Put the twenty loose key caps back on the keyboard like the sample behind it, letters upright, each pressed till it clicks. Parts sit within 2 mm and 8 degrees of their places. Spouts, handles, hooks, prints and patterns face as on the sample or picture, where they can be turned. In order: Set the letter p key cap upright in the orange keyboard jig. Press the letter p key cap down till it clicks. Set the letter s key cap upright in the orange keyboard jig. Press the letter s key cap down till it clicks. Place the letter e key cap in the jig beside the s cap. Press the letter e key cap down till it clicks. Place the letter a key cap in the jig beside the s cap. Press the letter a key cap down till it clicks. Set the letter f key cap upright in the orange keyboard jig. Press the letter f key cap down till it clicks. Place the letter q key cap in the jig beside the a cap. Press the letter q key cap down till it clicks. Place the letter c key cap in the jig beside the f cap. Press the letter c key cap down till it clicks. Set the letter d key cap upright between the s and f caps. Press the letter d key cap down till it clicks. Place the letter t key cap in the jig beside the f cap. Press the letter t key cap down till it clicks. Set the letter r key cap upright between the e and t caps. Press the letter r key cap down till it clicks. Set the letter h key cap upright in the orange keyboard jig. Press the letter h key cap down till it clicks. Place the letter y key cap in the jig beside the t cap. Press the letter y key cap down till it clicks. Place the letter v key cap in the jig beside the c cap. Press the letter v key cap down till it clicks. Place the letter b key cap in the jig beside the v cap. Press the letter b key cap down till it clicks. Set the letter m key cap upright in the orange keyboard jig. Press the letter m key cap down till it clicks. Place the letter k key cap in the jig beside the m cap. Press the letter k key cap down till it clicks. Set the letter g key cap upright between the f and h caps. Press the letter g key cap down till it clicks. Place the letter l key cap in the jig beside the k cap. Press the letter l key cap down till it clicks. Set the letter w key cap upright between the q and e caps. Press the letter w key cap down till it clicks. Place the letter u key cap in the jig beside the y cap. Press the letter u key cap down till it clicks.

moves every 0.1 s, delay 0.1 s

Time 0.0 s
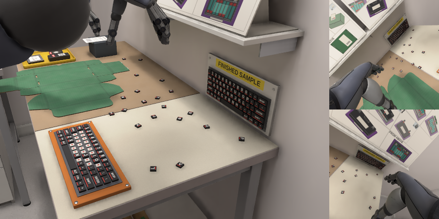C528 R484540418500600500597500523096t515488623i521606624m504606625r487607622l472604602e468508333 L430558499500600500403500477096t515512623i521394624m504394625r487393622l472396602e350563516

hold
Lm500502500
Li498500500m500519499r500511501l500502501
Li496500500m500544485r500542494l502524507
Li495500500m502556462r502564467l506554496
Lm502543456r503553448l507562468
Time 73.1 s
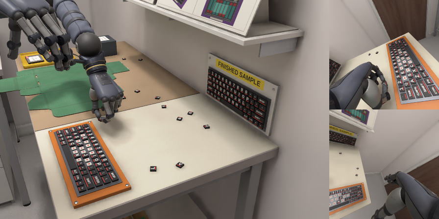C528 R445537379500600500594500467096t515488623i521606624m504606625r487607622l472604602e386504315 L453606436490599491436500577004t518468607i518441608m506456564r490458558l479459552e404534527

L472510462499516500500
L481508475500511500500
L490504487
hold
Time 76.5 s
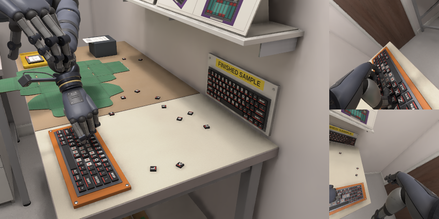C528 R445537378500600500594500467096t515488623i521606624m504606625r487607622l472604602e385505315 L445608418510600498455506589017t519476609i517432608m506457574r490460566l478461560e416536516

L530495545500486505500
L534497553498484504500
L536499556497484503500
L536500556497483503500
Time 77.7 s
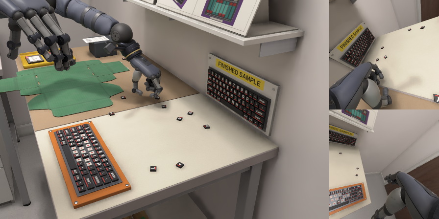C528 R445537379500600500594500467096t515488623i521606624m504606625r487607622l472604602e385504315 L486608484495599490408499540015t518474606i517432608m506457574r490460566l478461560e399535531

L517515527499492500500
L508508513499496500500
L502502504
hold
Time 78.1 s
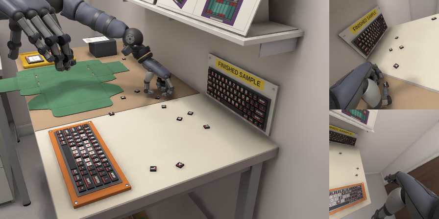C528 R445537379500600500594500467096t515488623i521606624m504606625r487607622l472604602e385505316 L494614496495599486404499528015t518474606i517432608m506457574r490460566l478461560e402536528

hold
L500505499501500499500t500497500i501504500
L500509499t500496500i501505500
L500509499t500496500i501505500
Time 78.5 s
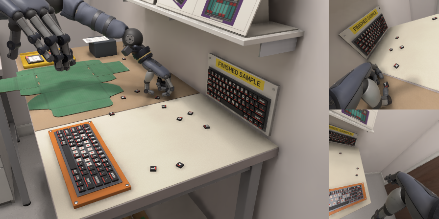C528 R445537379500600500594500467096t515488623i521606624m504606625r487607622l472604602e385505316 L494614496496599486404500528015t518474606i517432608m506457574r490460566l478461560e402536528

L500505499t500497500i500505500
Lt500498500i500505500
Lt500498500i500505500
Lt500498500i501505500
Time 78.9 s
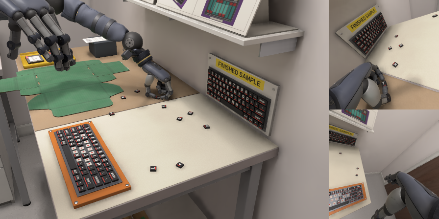C528 R445537379500600500594500467096t515488623i521606624m504606625r487607622l472604602e385505316 L494617496497599487404500528007t518469606i518439608m506457574r490460566l478461560e403537528

Lt500497500i501505500
L500497501t500500499i500501499
L498491499501499500500t500497498i500503498m500500497r500499498l501499498
L495481491500497500500r500500497
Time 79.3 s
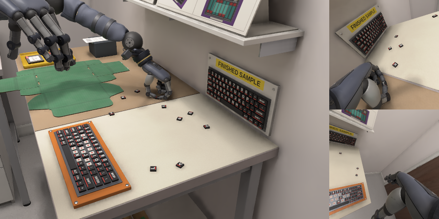C528 R445537379500600500594500467096t515488623i521606624m504606625r487607622l472604602e385505316 L494616496496599487404500528004t517469607i519442609m506457574r490460566l478461560e403537528

L489475481500495500500t501496499i501504498m500500497l501500497
L481477468500492500500t500497499m500500497r500500497l500500498
L475483458500489500500i501505498m500500497r500500497l500500498
L471491451500486500500m500500497l500500498
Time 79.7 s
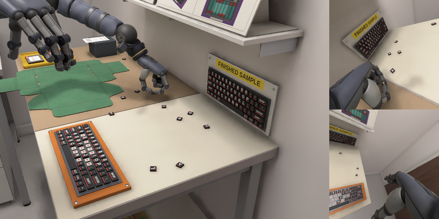C528 R445537379500600500594500467096t515488623i521606624m504606625r487607622l472604602e385505316 L490608488497599487402500521004t518468607i518441608m506457571r490460563l479461557e398534531

L470497447500484500500t500497498m500500497r500500497l501499498
L469500444500484500500
L468500444500485500500m500500497r500499498l500499498e525498485
L468500444499484500500e531496477
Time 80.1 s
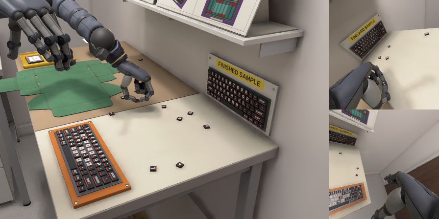C528 R445537379500600500594500467096t515488623i521606624m504606625r487607622l472604602e385505316 L477606466500599487400500499003t518468607i518441608m506457567r490460560l479460554e400534530

L468500444499484500500
L467502444500484501500m500499499r500499499l500500499
L468503444500484501500
L469506446500485500500e542509444
